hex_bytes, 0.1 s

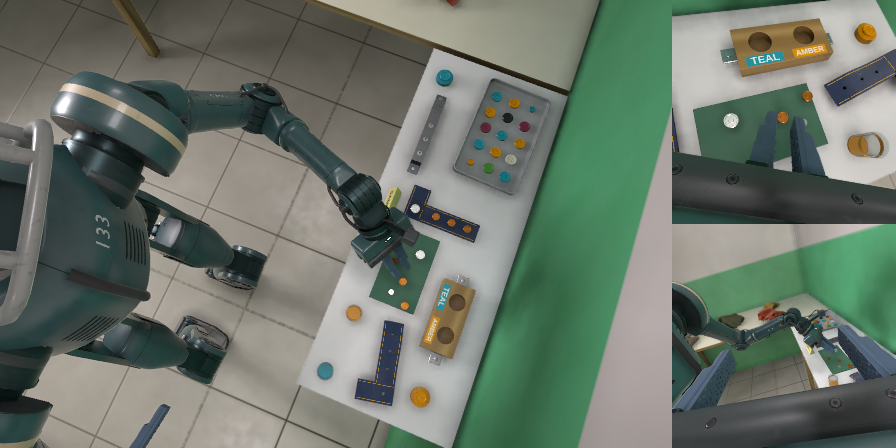R -172 675 -126, 50 8 87, 87 3 -50, 110. L 131 976 138, 42 76 -50, -76 0 -64, 16. Base. Camera 1847, 0 97 23, 100 0 0

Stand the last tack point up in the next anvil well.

8008008008008008000007FA86C8927DE7F9831DB3800800800
